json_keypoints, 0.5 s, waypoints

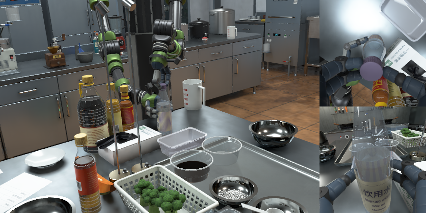R 647 232 114, 76 63 -16, 64 -77 0, 53, tips 0 -33 144, 12 37 146, -12 36 146. L 654 232 216, -6 1 -100, 98 -18 -6, 27, tips 0 22 128, 12 -23 131, -12 -22 131. Camera 1930 501 584, -92 -20 -32, -19 98 -6
{"right": {"points": [556.1, 156.6, 133.9, 623.9, 260.2, 114.2, 670.3, 204.5, 114.4], "thumb": [0.0, -32.9, 144.0], "index": [11.5, 37.0, 146.2], "middle": [-11.5, 36.4, 146.3]}, "left": {"points": [660.3, 231.4, 336.1, 676.8, 228.1, 214.9, 630.5, 236.7, 217.6], "thumb": [0.0, 22.1, 128.2], "index": [11.5, -22.5, 130.6], "middle": [-11.5, -21.8, 131.0]}}

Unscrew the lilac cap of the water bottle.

{"right": {"points": [555.5, 156.3, 133.5, 628.0, 254.1, 113.0, 664.9, 209.8, 113.1], "thumb": [0.0, 2.5, 131.6], "index": [11.5, 2.3, 135.3], "middle": [-11.5, 2.7, 135.4]}, "left": {"points": [660.3, 231.1, 338.1, 679.9, 218.6, 216.5, 628.0, 249.7, 220.1], "thumb": [0.0, 28.9, 129.3], "index": [11.5, -28.1, 130.7], "middle": [-11.5, -28.6, 131.0]}}
